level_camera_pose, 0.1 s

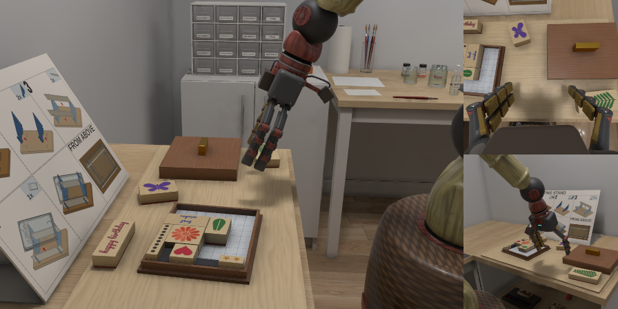R 46 335 884, -38 92 0, 3 2 100, 119. Camera 1216, 0 36 93, 100 -1 0
R511584471462592500503502600119

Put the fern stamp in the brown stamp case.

R515584485463593500501500600119
